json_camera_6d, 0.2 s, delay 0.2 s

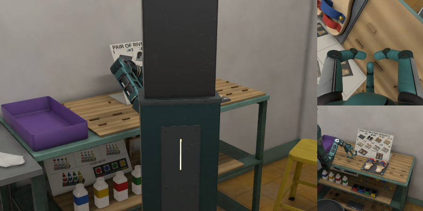R -33 -37 1866, 35 71 61, -60 67 -43, 22, tips 0 -19 137, 17 10 137, -17 10 136. Base. Camera 636, -1 -95 -32
{"arm": {"position": [-0.033, -0.037, 1.866], "rotation": [0.716, 0.214, -0.664, -0.603, 0.670, -0.434], "gripper": 0.022, "thumb": [0.000, -0.019, 0.137], "index": [0.017, 0.010, 0.137], "middle": [-0.017, 0.010, 0.136]}, "base": [0.000, 0.000, 0.000]}

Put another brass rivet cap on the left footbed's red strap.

{"arm": {"position": [-0.125, -0.019, 1.877], "rotation": [0.853, 0.162, -0.496, -0.448, 0.714, -0.537], "gripper": 0.023, "thumb": [0.000, -0.019, 0.137], "index": [0.017, 0.010, 0.137], "middle": [-0.017, 0.010, 0.136]}, "base": [0.000, 0.000, 0.001]}
